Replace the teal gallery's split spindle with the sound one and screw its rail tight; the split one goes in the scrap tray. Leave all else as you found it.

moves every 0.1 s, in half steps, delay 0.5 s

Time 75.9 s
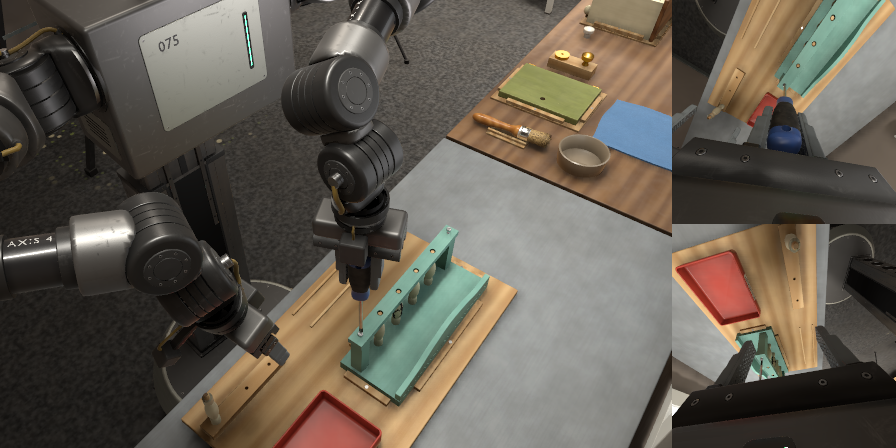C548 R471685360519595524421500561085e401605326 L507666372501600499600499492032e521584432

L498506500
L500500498502502504500
L500490498502512504500
L500484502500528502500
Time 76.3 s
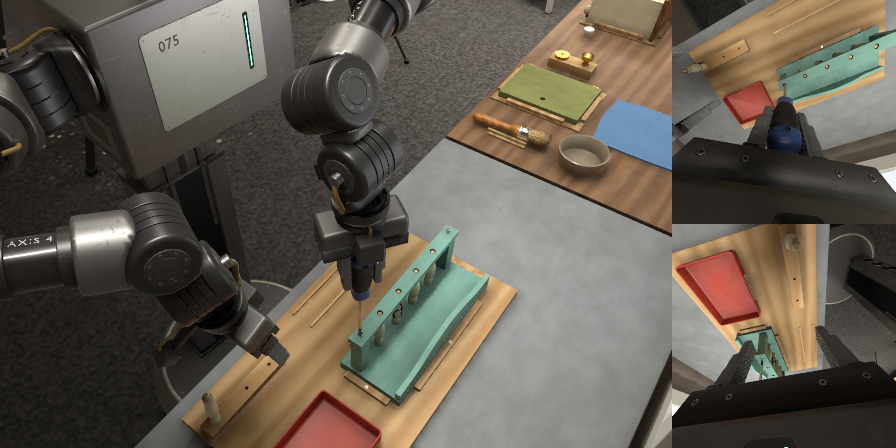C548 R471685360519595524421500561085e401605326 L508666372502600499596499529032e522584432

L500486502500554500500
L498492504500576500500
L498496502500586500500e489474509
L500496502500590500500
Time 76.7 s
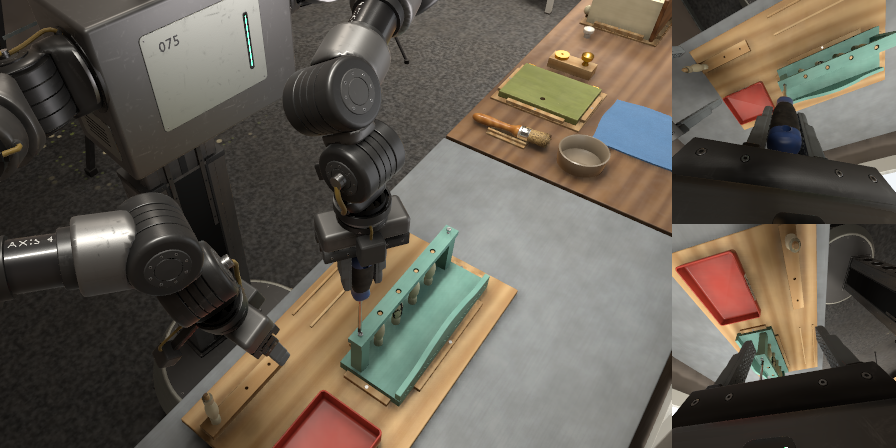C548 R471685360519595524421500561085e400605326 L508666372500600500597500526032e521584432

L500496502500590500500
L500498504498590500500
L500498504498590500500
L502496502500592500500
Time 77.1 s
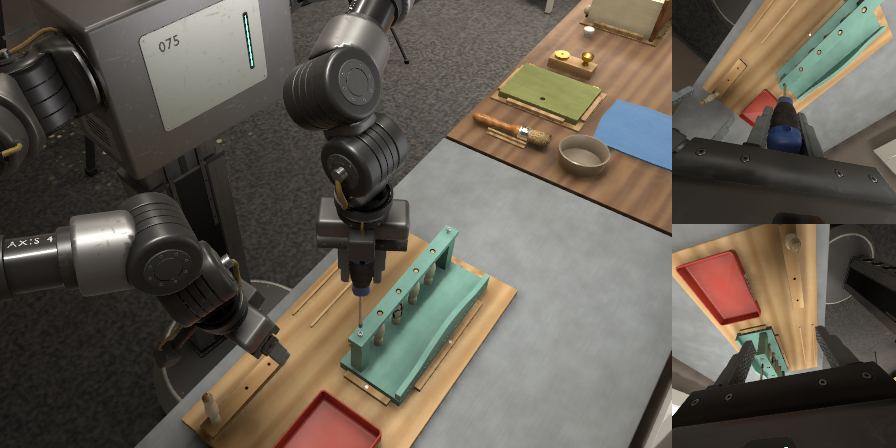C548 R471685360519595524421500561085e400605326 L507664372500600500599500485032e520581433

L500498502500590500500
L500498500500590500500e496494502
L498498500500592500500
L498498504498590500500e500496502
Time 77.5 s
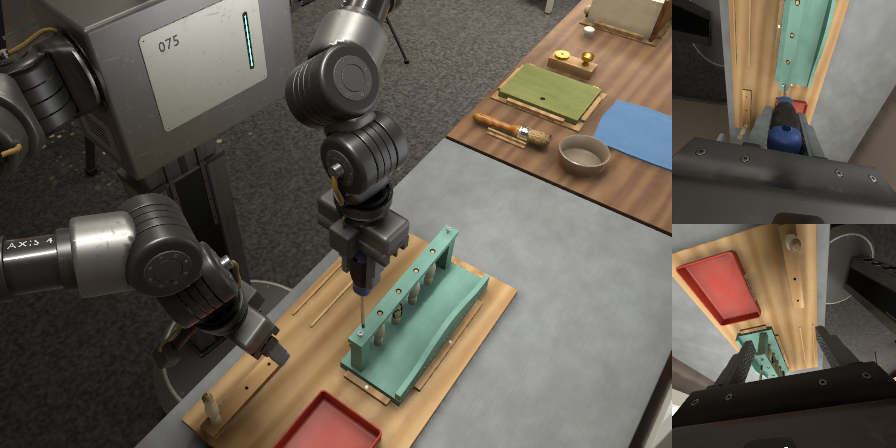C548 R471685360519595524421500561085e401605326 L508664373499600500562500422032e518575435

L501498506498590500500e504498503
L500496502500590500500
L500496502500590500500e500498500
L500498504498590500500e510504499
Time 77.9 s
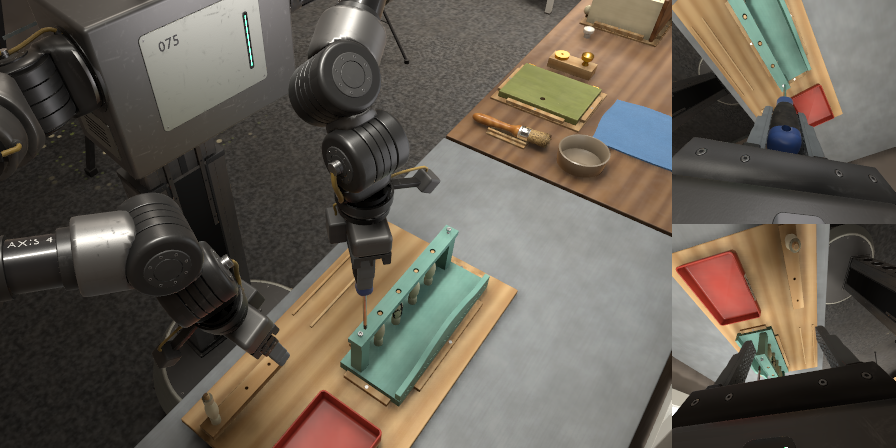C548 R471685360519595524421500561085e401605326 L508663373499600501500501400032e516573435

L502500504498590502500
L502498500500592502500e500500502
L500496500500588500500e498500500
L498498504498584500500e500498500
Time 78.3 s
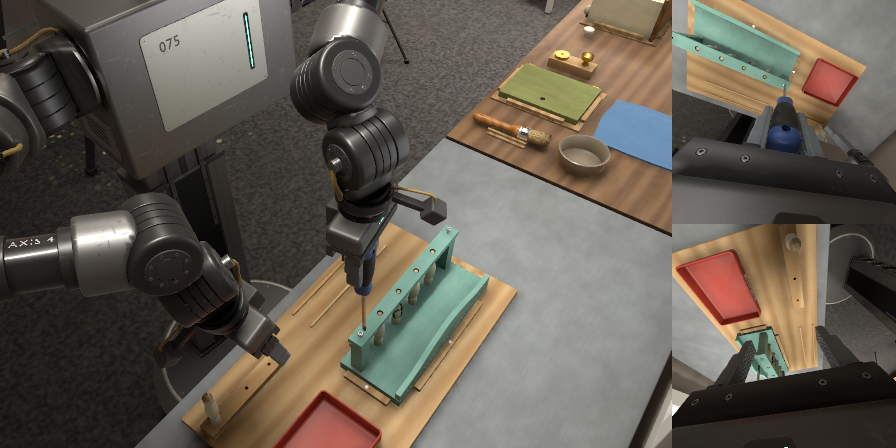C548 R471685360519595524421500561085e400605326 L508663373499600501446500416032e515572436

L498498504498564500500
L500498500500542500500
L500498500500522500500
hold
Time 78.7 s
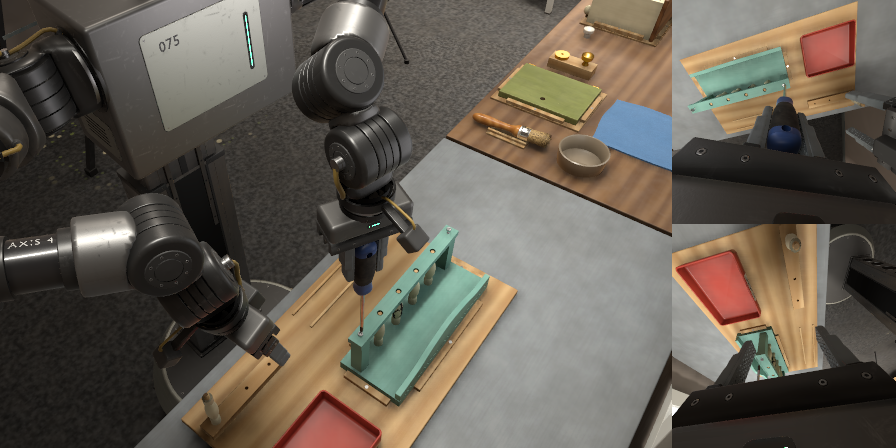C548 R471685360519595524421500561085e401605326 L508663374498600501406499467032e517572436

hold
hold
L502500500502500500500
L502504504e501510492
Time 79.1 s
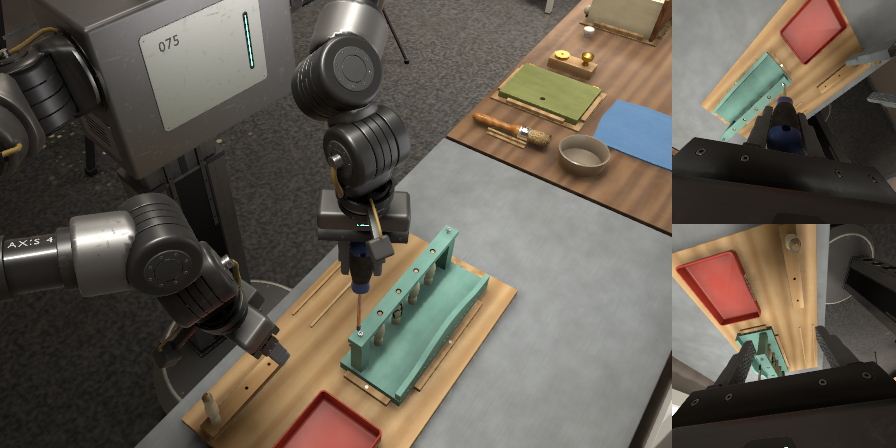C548 R471685360519595524421500561085e401605326 L508662374499600501400499508032e516572436

L500508504504500498500e501516490
L500510502506500497500e497518488
L502510500
L500508500
L500506502
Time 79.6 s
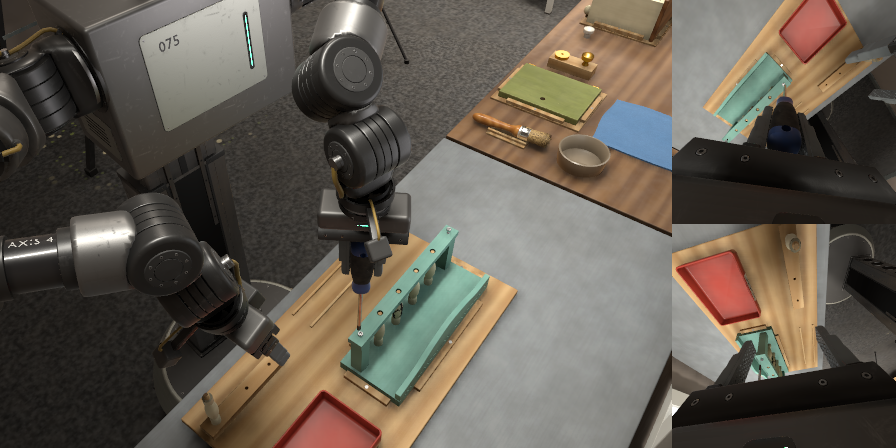C548 R471685360519595524421500561085e401605326 L508663374499600502400499509032e516572436

L500504502
hold
hold
hold
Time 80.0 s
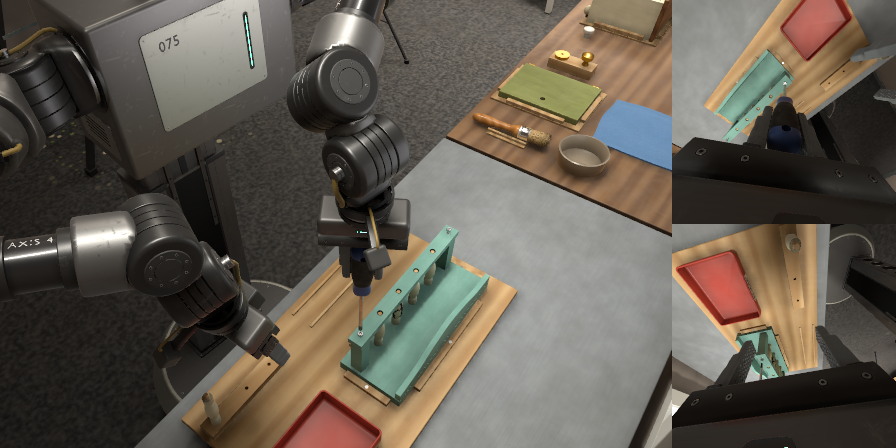C548 R471685360519595524421500561085e401605326 L508665374500600504400500509032e515575434

L500502500
L500504500
L500506500
L500506500500498500500
L498504500500484500500
L498502500500470500500
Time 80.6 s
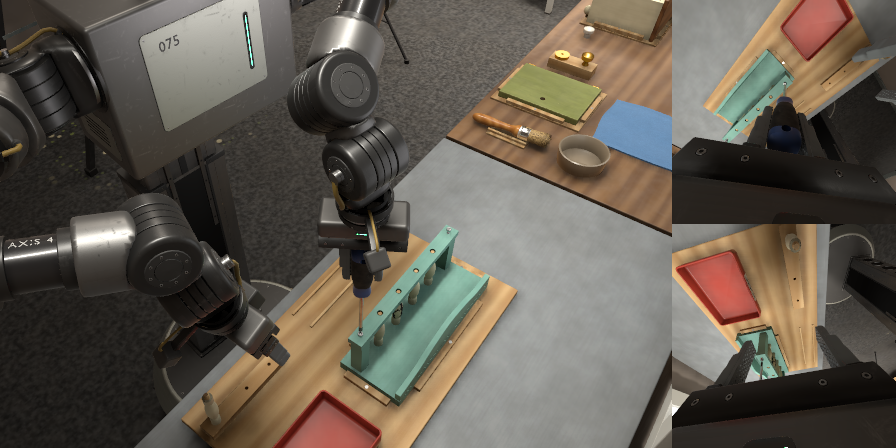C548 R471685360519595524421500561085e401605326 L508666374500600504400500509032e515575434

L498500502500464500500
L500500502500462502500
L500500502500462502500
L496500502500462500500
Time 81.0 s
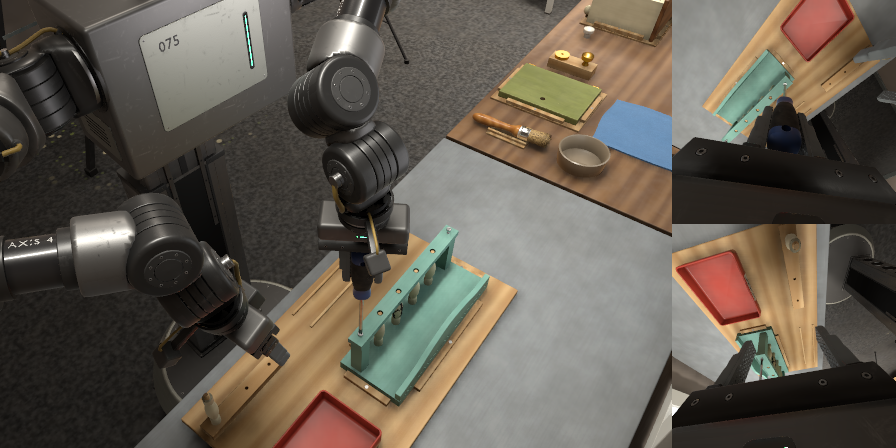C548 R471685360519595524421500561085e401605326 L508667374500600504400500507032e516576433

L496500502500462500500
L500500502500462502500
L500500498502462502500
L500500498502462502500
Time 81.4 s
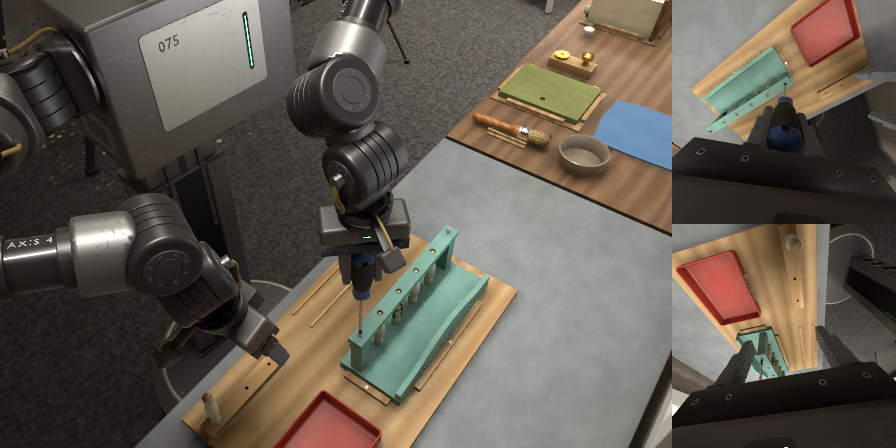C548 R471685360519595524421500561085e401605326 L508667374499600504401500485032e518578433

L496500502500462500500
L496500500500464500500
L498500502500478500500
hold
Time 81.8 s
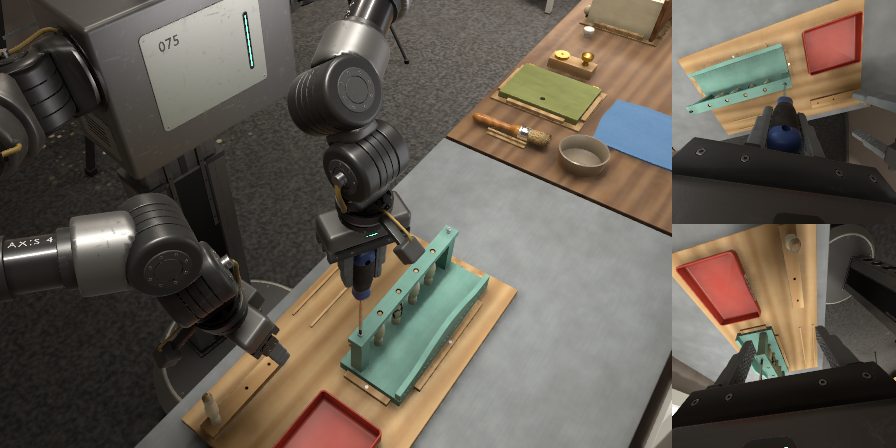C548 R471685360519595524421500561085e401605326 L508667374498600503411499454032e520580433

hold
hold
L498504500
L502508498502498502500
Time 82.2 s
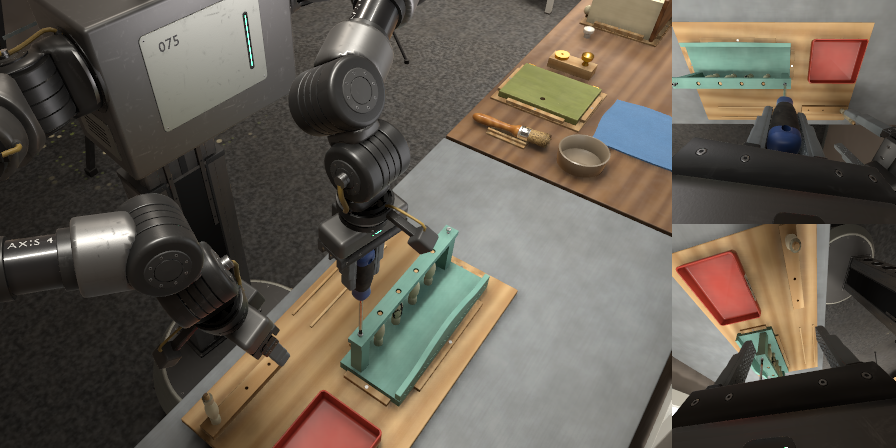C548 R471685360519595524421500561085e401605326 L507667374497600503426500433032e521582433

L502508498502484502500
L502508500500470502500
L498508500500462500500
L498506500500460500500
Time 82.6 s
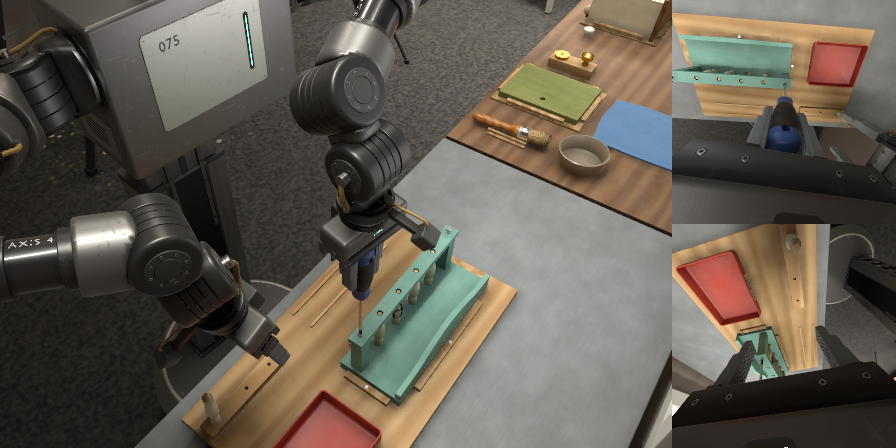C548 R471685360519595524421500561085e401605326 L507667374497600503427500432032e522582433

L498506500500460500500
L502506500500460502500
L502506496502460502500e500502500
L498506498502460500500
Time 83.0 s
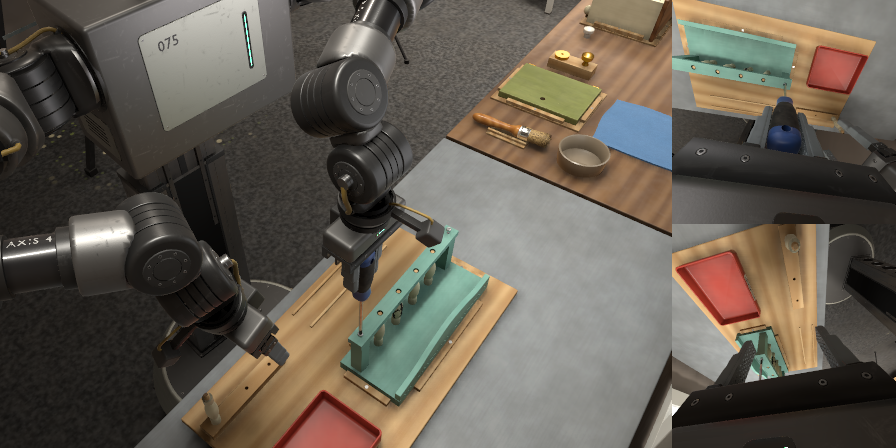C548 R471685360519595524421500561085e401605326 L507667374496600502440500420032e523584433

L496506500500460498500
L500506500500460500500e506504501
L502506500500460502500e502496502
L502506498502464502500
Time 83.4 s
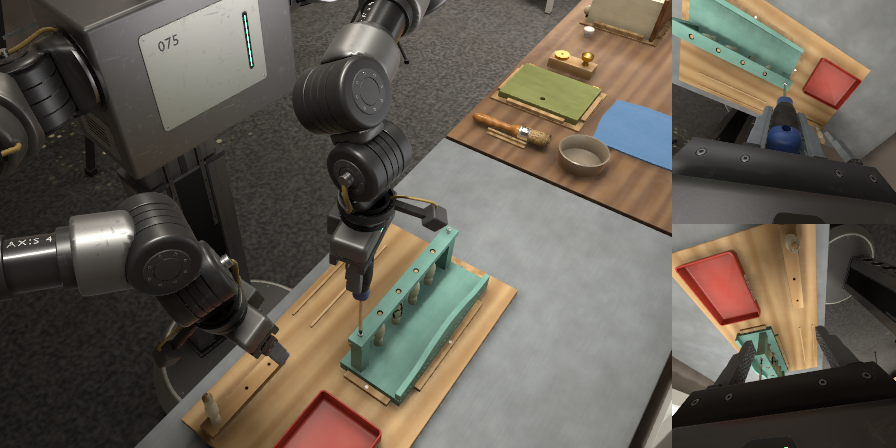C548 R471685360519595524421500561085e401605326 L507667374496600501463499407032e524585433

L500506498502476500500
hold
hold
hold
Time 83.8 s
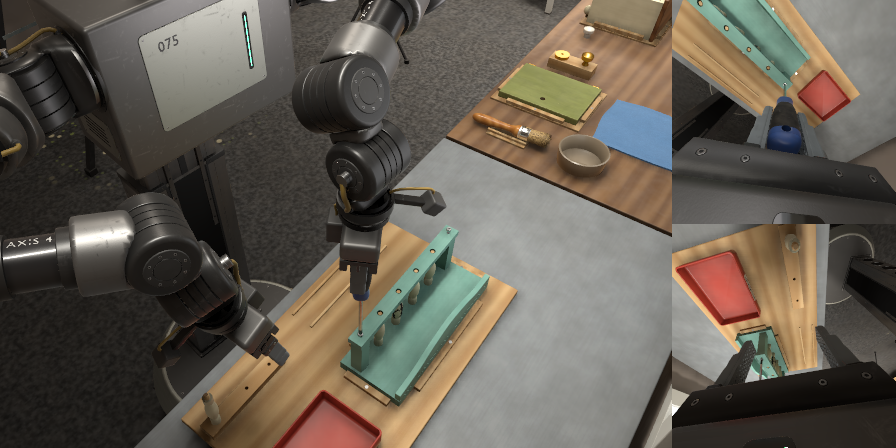C548 R471685360519595524421500561085e401605326 L507667374496600500491500400032e525585433

L504506500
L502506502500500498500
L502506502500500496500
L502506500501500494500
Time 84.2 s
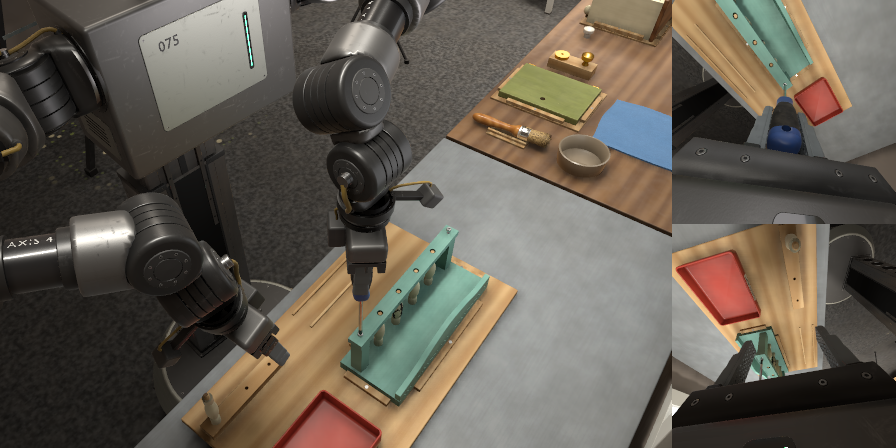C548 R471685360519595524421500561085e401605326 L507667373496600500505500400032e524585433

L504506500
L502506500501500494500
L506506501
L502506502501502494500
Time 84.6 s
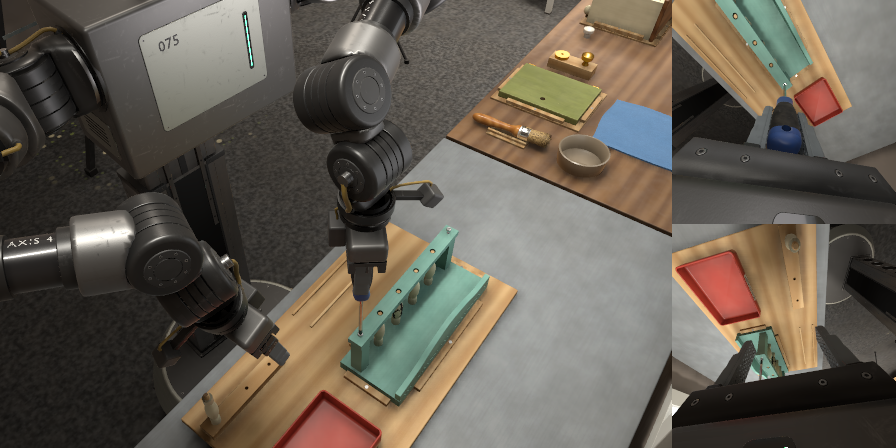C548 R471685360519595524421500561085e401605326 L507667373497600500505500400032e525584433

L502506502
hold
hold
hold
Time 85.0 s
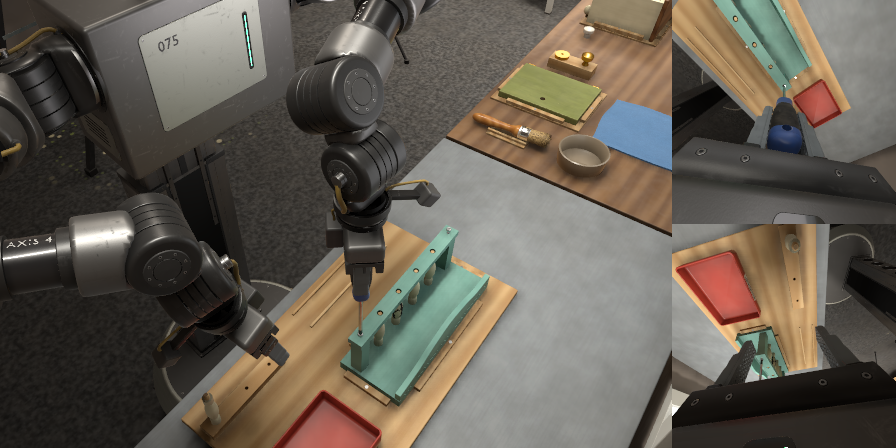C548 R471685360519595524421500561085e401605326 L507667373500600500505500400032e523584432

L506506503500500502500
L504506502500492502500
L506506501500456502500e502502500
L502506498502416500500e500506500
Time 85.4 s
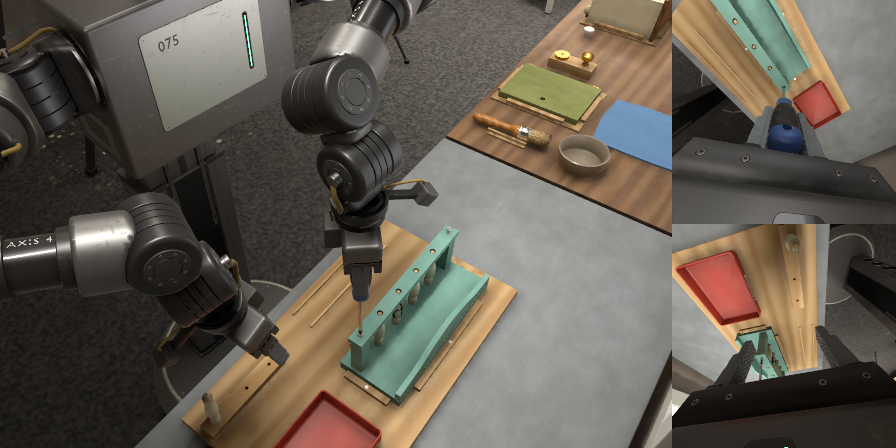C548 R471685360519595524421500561085e401605326 L507667373501600500504500400032e522584432

L502506500502394500500e500504498
L502506500502390500500e500500500
L504506502500388502500e504500502
L504506502500390502500e504502502
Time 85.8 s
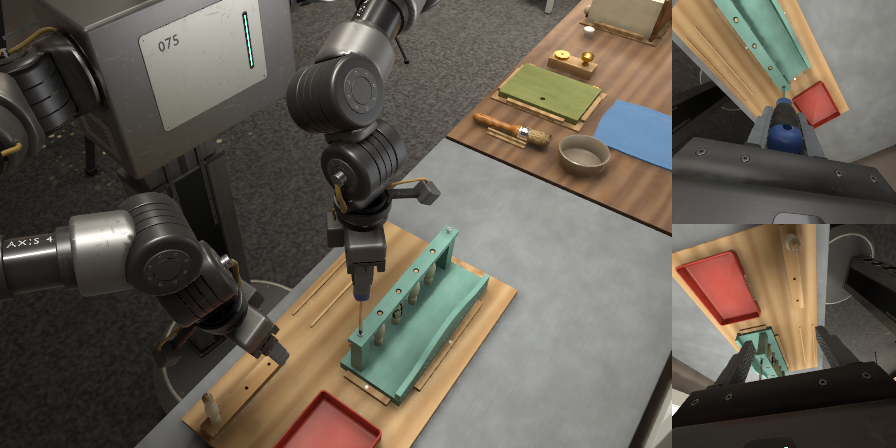C548 R471685360519595524421500561085e401605326 L507667373500600499510500401032e523584433

L502506502500388500500e502504500
L502506500502390500500e502508498
L502506500502390500500e500504498
L502506500502396500500
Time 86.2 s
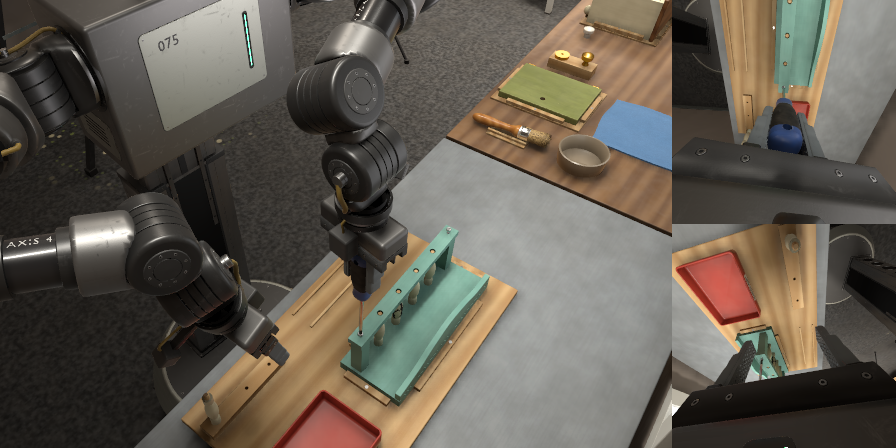C548 R471685360519595524421500561085e401605326 L508667373500600500581500442032e523584433

L502506502500434500500
L502506502500474500500
L502506500500494500500
L502506500
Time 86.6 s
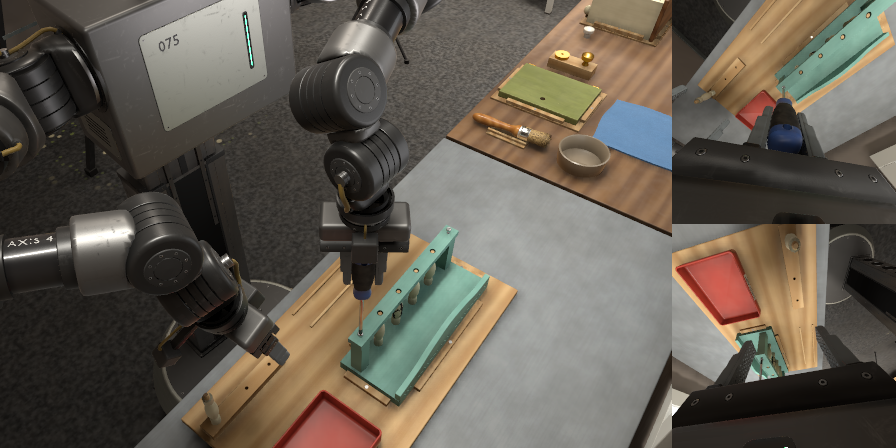C548 R471685360519595524421500561085e401605326 L508667373499600500598501518032e524584433

L500504500
L500496500
L502488500500508500500
L502488500500544500500e489476505
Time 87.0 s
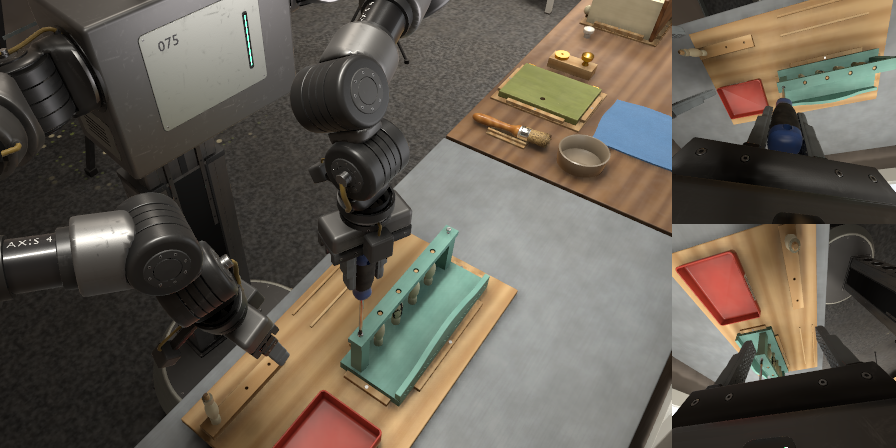C548 R471685360519595524421500561085e401605326 L508667374499600500589501546032e525586433

L498494500500584498500
L496498500500606498500
L500498500498610500500
L500498498500610500500e485474508
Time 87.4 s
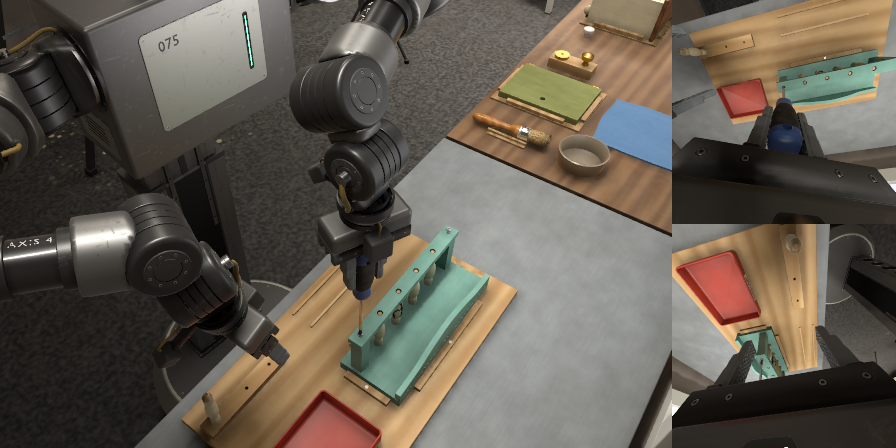C548 R471685360519595524421500561085e401605326 L508667373499600500589501545032e525586433

L502498498500608500500
L500498498500608500500
L500500502498610500500
L498498502498610498500e492490503
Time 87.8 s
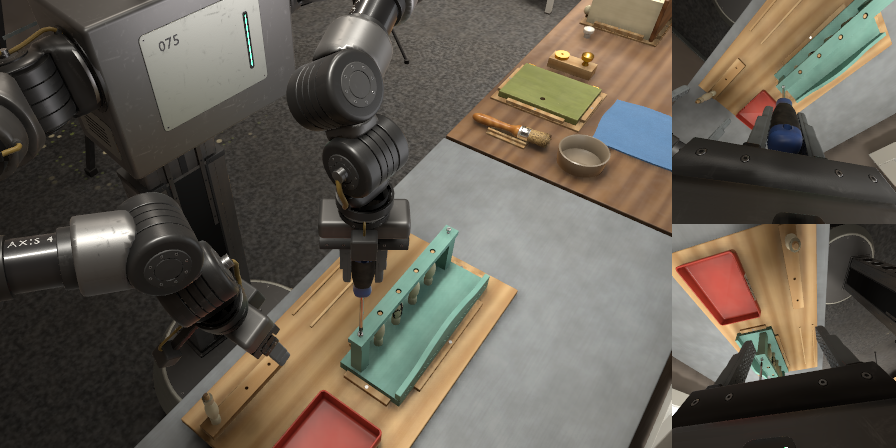C548 R471685360519595524421500561085e401605326 L508665373500600500597500476032e521580434

L496498500500608498500
L500500500500610500500e496500498
L500500500500610500500e504502500
L498500500500610500500e504502500
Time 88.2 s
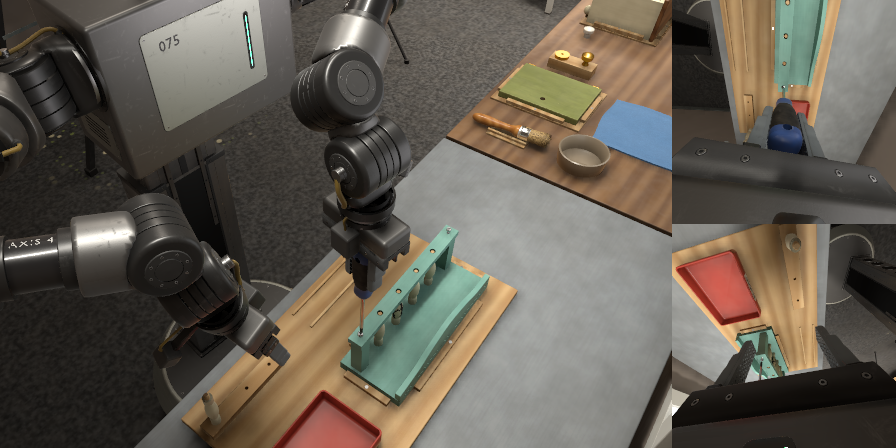C548 R471685360519595524421500561085e401605326 L508665373500600500551500414032e518575435

L500498500500610500500e498498500
L500500502500610500500e500498502
L500500504498610500500e502496504
L498498502498610500500e504500502
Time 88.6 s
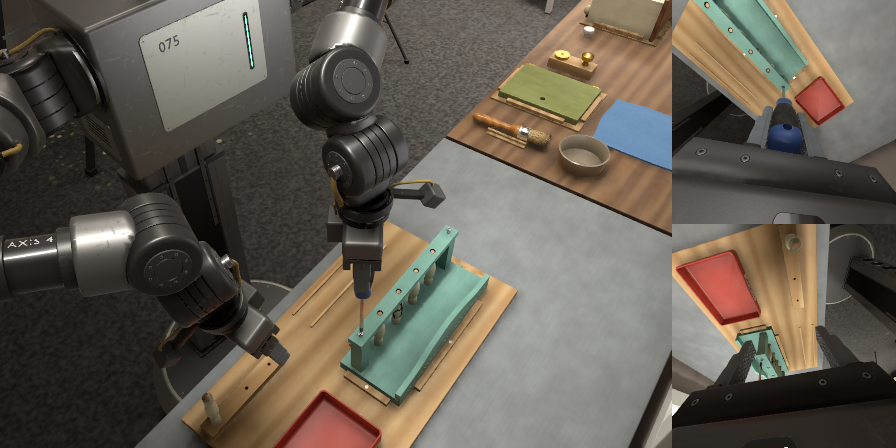C548 R471685360519595524421500561085e401605326 L508665373500600500474500404032e517575435

L500498504498610500500e504502500
L500500500500608500500e500500500
L498500500500610498500e498498500
L498498500500610498500e500500500
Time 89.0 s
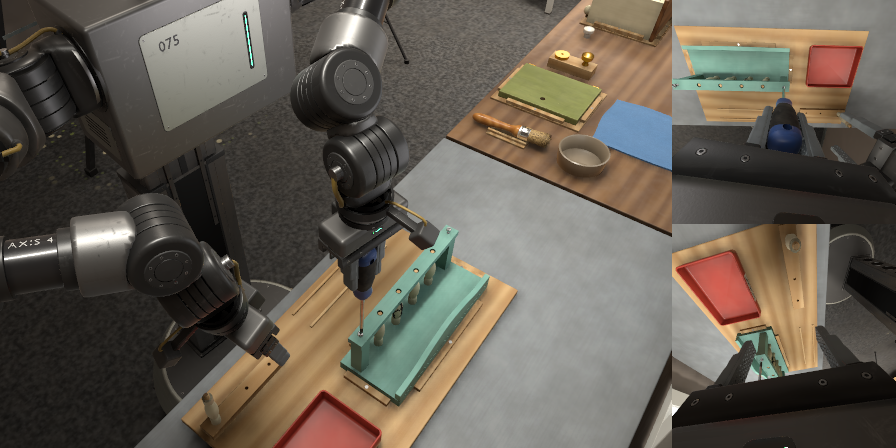C548 R471685360519595524421500561085e401605326 L508666373500600500418500443032e517575435

L500498502500608500500e502500502
L502498502500610500500e500498502
L502500502500602500500e500498502
L502500502500566500500
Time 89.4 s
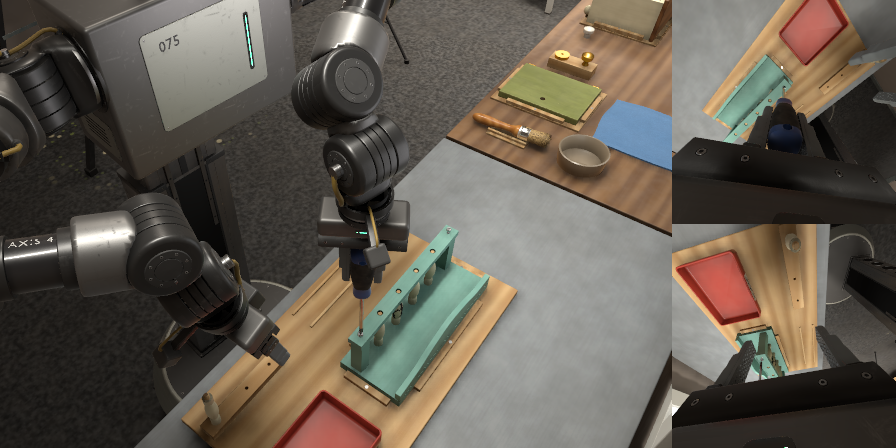C548 R471685360519595524421500561085e401605326 L508665373500600500402500520032e517574435

hold
L498498500500504500500
hold
hold
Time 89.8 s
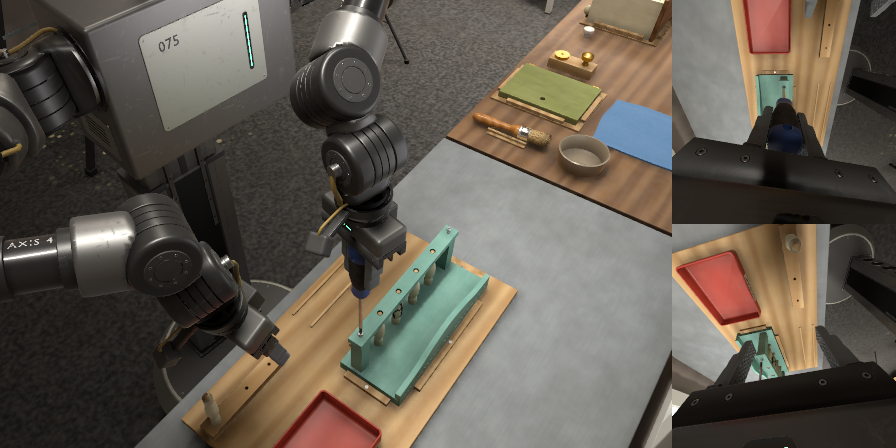C548 R471685360519595524421500561085e401605326 L508665374500600500445500584032e517574435

L500502502
L500504502
L500510502
L500512502500494500500
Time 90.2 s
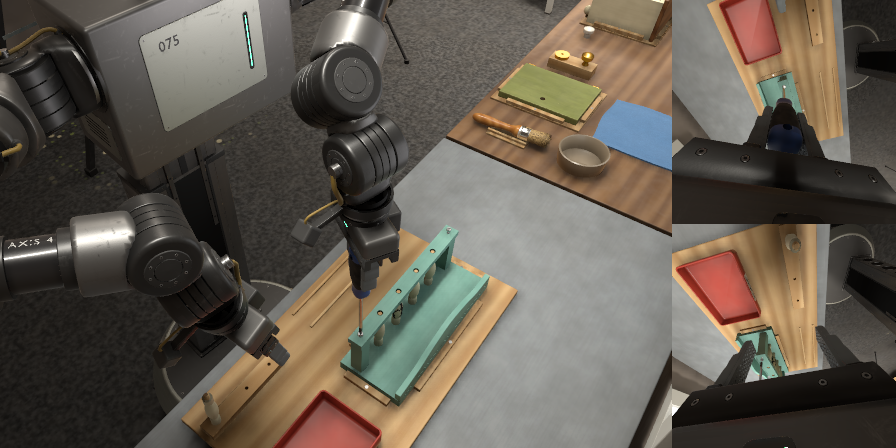C548 R471685360519595524421500561085e401605326 L508665374500600500463500593032e517574435

L500510502500456500500
L500504500500416500500
L502504500500394502500
L500504500500388502500
L498504500500388500500
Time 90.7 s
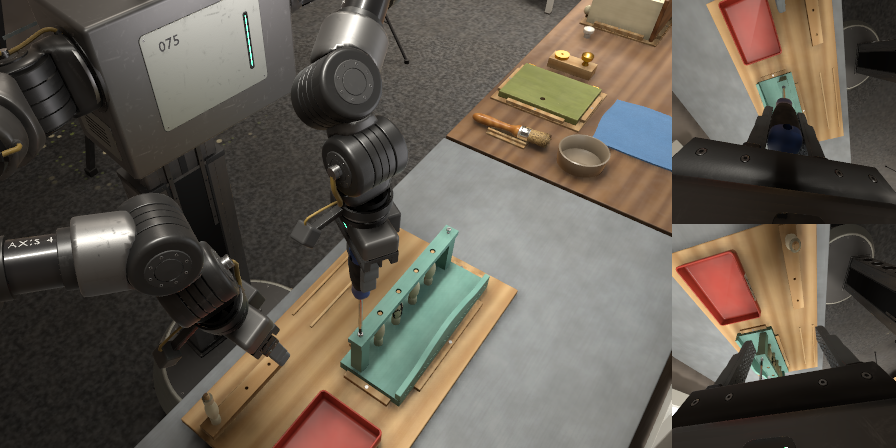C548 R471685360519595524421500561085e401605326 L508667374500600500463500593032e518575435

L498504500500390500500
L502504498500390502500
L502504498500388502500e505516495
L502504498500388502500e500504498
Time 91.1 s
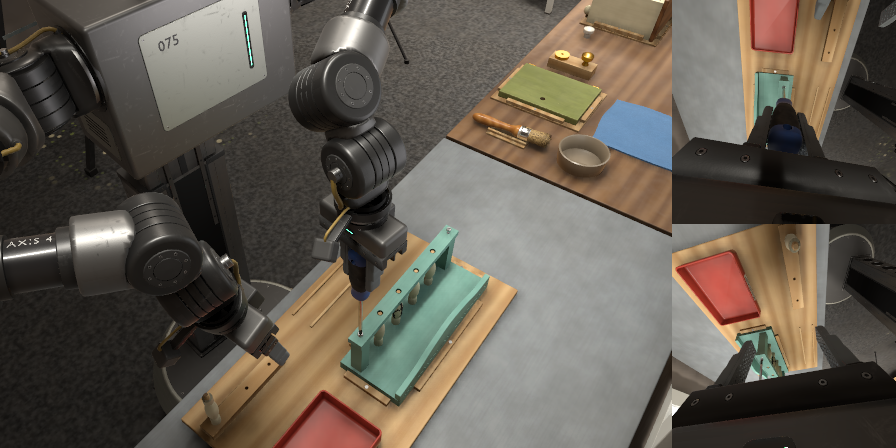C548 R471685360519595524421500561085e401605326 L508667374500600500423500564032e520578434

L500504500500390500500e498502496
L502504500500390500500e500504496
L502504498502390500500e498504498
L502504498502388500500e498502498
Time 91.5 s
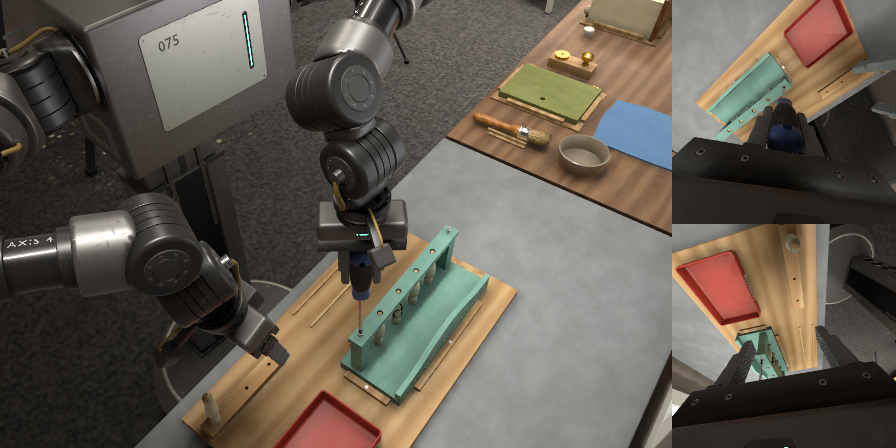C548 R471685360519595524421500561085e401605326 L508667374500600500402500479032e523584433

L502504500500388500500e498500496
L504504500500390500500e502500502
L504504502500390500500e502504500
L502504502500388500500e502504498
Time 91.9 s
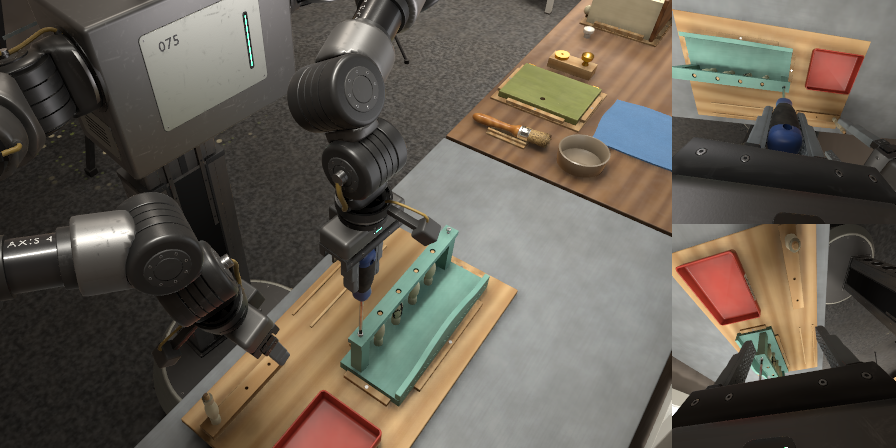C548 R471685360519595524421500561085e401605326 L508667373500600500439499421032e523584433

L502504500502388500500e498500498
L502504500502390500500e500502500
L502504502500390500500e502504498
L502504502500388500500e500500500
